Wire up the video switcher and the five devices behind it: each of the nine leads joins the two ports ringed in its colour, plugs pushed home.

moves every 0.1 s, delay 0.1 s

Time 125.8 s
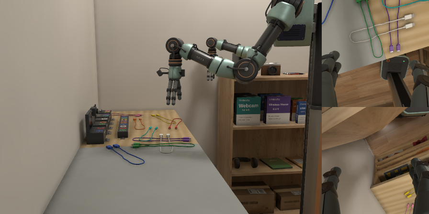C510 R583543798500600500470500405126t500425646i512574647m488574647e653502764 L513550602500600500530500595126t500575645i512426647m488426647e585518581

R501499499 L501499499
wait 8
R501499499501500500500
R502501496504501498500 L502499500
R504505493507503496500 L504499500500500501500
R506509489511505494500 L506499501501500502500
R507512485515507492500 L508498501501500503500
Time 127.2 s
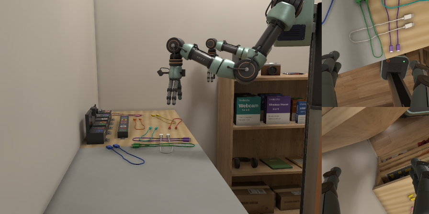C510 R585545796506599509467511406126t500425646i512574647m488574647e653505760 L514550603499600500530500595126t500575645i512426647m488426647e587519581

R506515478519512493500 L511497502501500503500
R504517472521517496500 L513497503502500504500
R501515468520521500500 L515497504502500505500
R499514463518525504500 L517497505502500506500
R498511462515528509500 L519496506502500506500
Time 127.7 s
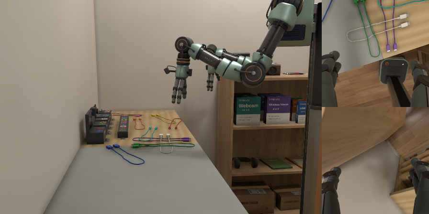C510 R586553782518591537440540431126t500425646i512574647m488574647e649521738 L521548605490599503530500595126t500575645i512426647m488426647e595523579

R498508461512529512500 L520496507502500506500
R500506459509528514500 L521495508502500506500
R504505458506528516500 L521495508502500507500
R518508461503529517500 L521496507502500507500
R532510465501529516500 L522496507502500506500
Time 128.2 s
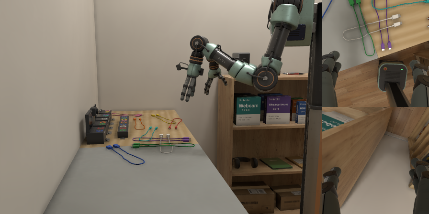C510 R588557761516590542406527477126t500425646i512574647m488574647e652529716 L530547609478597507530500595126t500575645i512426647m488426647e608528579

R535510468498529516500 L522496508502500506500
R534508471495529516500t500490496 L522495508503500507500
R531507471492528516500t500484495 L522495507502500507500
R523506470489528515500t500496498 L520495507502500506500
R518507472486529512500 L515497507502500505500
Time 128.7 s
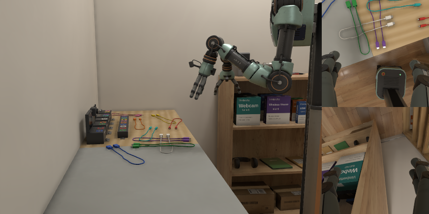C510 R603562745506596526404499527126t500423645i512574647m488574647e672531711 L541544613467594510530500595126t500575645i512426647m488426647e623531583

R514507477485528508500 L511499505501500504500
R511507481486525504500 L509499504501500503500
R508505484487520502500t500500501 L509498503501500503500
R506503488490515501500 L507498502
R505501492493510500500 L506498500
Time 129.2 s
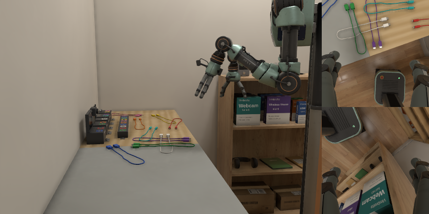C510 R607565735504600502422502562126t500424645i512574647m488574647e681527721 L545544616462592512530500595126t500575645i512426647m488426647e633531588

R502501496496506500500t500501500 L503499499500500501500
R500500498
R500499499
hold
L501499500
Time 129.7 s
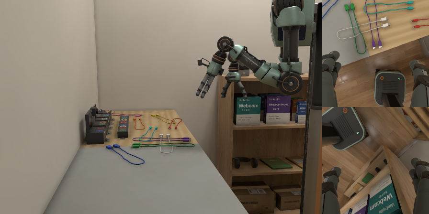C510 R608565733504600498425504566126t500425646i512574647m488574647e681527723 L546544615461591512530500595126t500575645i512426647m488426647e634531589

hold
hold
R502498499
hold
hold
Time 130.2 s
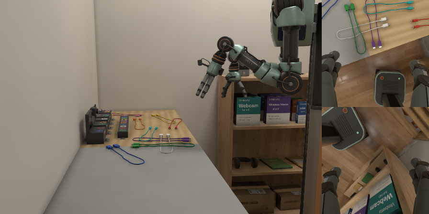C510 R608565733504600498425504566126t500425646i512574647m488574647e682527723 L546544616461591512530500595126t500575645i512426647m488426647e634531589

hold
B500500502
B501499507
B503497515
B505495524
B507494532
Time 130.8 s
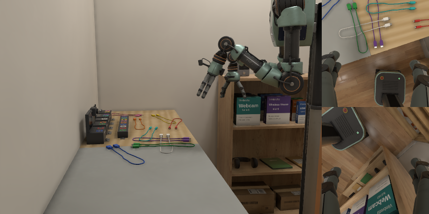C510 R604565732504600498423504563126t500425646i512574647m488574647e678526725 L547544612460591511526500596126t500575645i512426647m488426647e636531589

B509493540
R500500500 B510492547
B512490554
B513489559
B514488566
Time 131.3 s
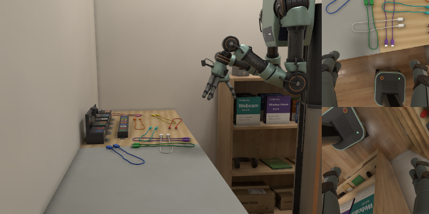C510 R584565726504600499413504548126t500425646i512574647m488574647e658527733 L549544598459591503509500600126t500575645i512426647m488426647e641531591

B515488571
B517487576
B517487577
B518486581
B518486584
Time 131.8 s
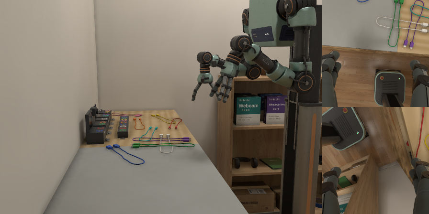C510 R557565710505600500403504522126t500425646i512574647m488574647e626527736 L558544577460591492481500598126t500575645i512426647m488426647e648531596

B519485585
B518485585
B519485587
B519486586
B518486581
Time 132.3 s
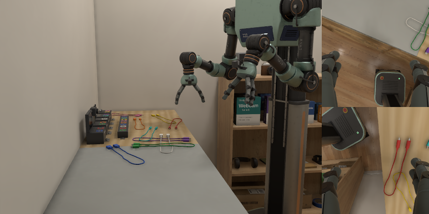C510 R532565684504600502400504491126t500425646i512574647m488574647e590527730 L575544558464591480451500587126t500575645i512426647m488426647e655531603

B517486579
B516487577
B516488573
B514489566
B514489563
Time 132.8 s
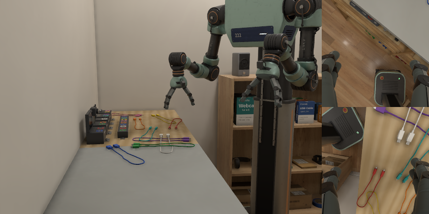C510 R519565655504600503407504465126t500425646i512574647m488574647e562527716 L594544545471591471430500571126t500575645i512426647m488426647e659531611

B512490556
B510491549
B508493540
B507494534
B506495526
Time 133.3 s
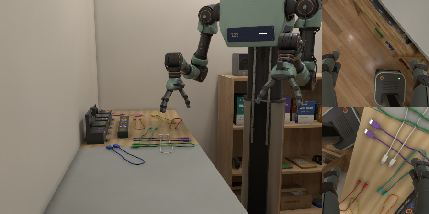C510 R515565636503600504414504449126t500425646i512574647m488574647e547526703 L607544541476591467419500558126t500575645i512426647m488426647e660531616

B504496519
B502498510
hold
hold
hold
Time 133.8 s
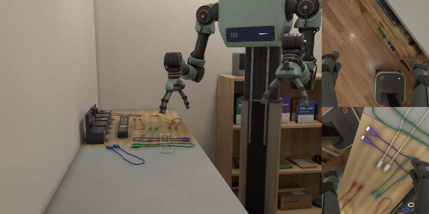C510 R514565632503600504416504446126t500425646i512574647m488574647e544526700 L610544540478591466417500555126t500575645i512426647m488426647e660531618

hold
hold
hold
R501501501 L501501501
R501507501e500508500 L501507501e500508500
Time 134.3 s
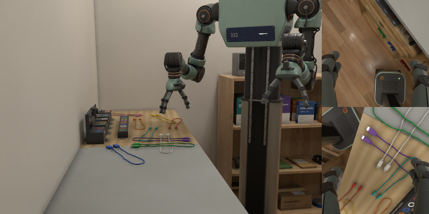C510 R514565632503600504416504446126t500425646i512574647m488574647e544527700 L610544540478591466417500555126t500575645i512426647m488426647e660531618

R501515501e500517500 L502515501e500517500
R501522501e500522500 L501522501e500522500
R501526500e502522500 L500526500e502521502
R501525500e503522500 L501525501e502521503
R501521501e501521500 L501522501e501521501
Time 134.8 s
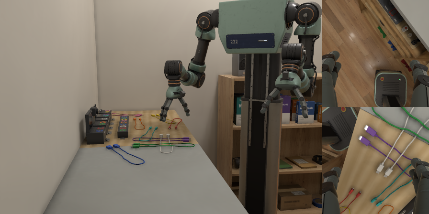C510 R514577632503600504416504446126t500425646i512574647m488574647e545537700 L610556540478591466417500555126t500575645i512426647m488426647e661541618

R501519501e499521500 L501519501e500521500
R501520501e500521500 L501520501e499521500
R501519501e499521500 L501519501e499521499
R501514501e497521500 L501514501e498522497
Re496513500 Le498514496
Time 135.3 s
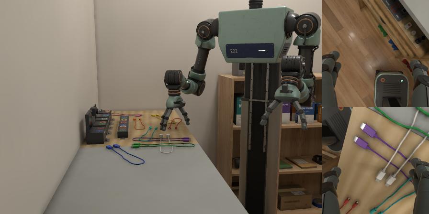C510 R514587632503600504416504446126t500425646i512574647m488574647e545548700 L610566540478591466417500555126t500575645i512426647m488426647e660552618

hold
hold
hold
hold
R501496500499505501500t500504500i500496500m500496500
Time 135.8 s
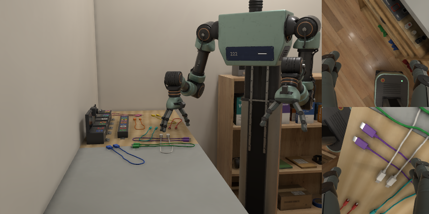C510 R514587632503600504416504446126t500425646i512574647m488574647e544549700 L610566540478591466417500555126t500575645i512426647m488426647e660554617

R502491499498510502500t500512500i500488500m500488500
R504487498497516503500t500512500
R506485498496522503500t500510499i500489499m500489499
R507484497495528503500t500507500i500489500m500489500
R508483495495532502500t500505500i500489500m500489500
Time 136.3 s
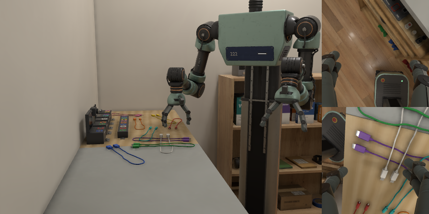C510 R516581631498600497403498476100t500440646i512557647m488557647e545549702 L610566540478591466417500555126t500575645i512426647m488426647e660554617

R509485494494534500500t500505500i500488500m500488500
R510488494494535499500t500506500i500489498m500489498
R510492494495535498500t500508500i500488493m500488493
R510494494495535497500t500508500i500487487m500487487
R510497493496535496500t500509498i500488486m500488486
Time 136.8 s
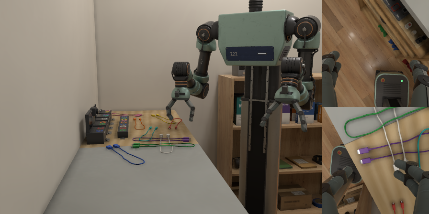C510 R521576627496599489408501538071t500450646i512538640m488538640e552550699 L610566540478591466417500555126t500575645i512426647m488426647e660554617

R509500494497534495500t500509495i500489491m500489491
R509503494498534494500t500509491i500490496m500490496
R508506494499534494500t500510488i500491499m500491499
R508509493500534493500t500511488i500494499m500494499
R508513494502534493500t500509493
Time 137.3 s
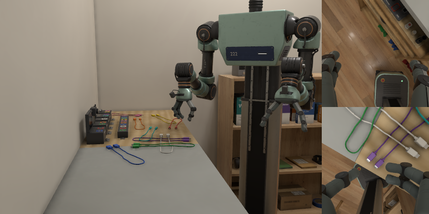C510 R525578623500599488448510585040t500466633i512523631m488523631e561552694 L610566540478591466417500555126t500575645i512426647m488426647e660554617

R507518495504534493500t500507497i500498500m500498500
R506521495506533493500t500506499
R505522496507528494500t500505500
R504522497506524495500t500504500
R503519499505517497500t500505499i500497499m500497499
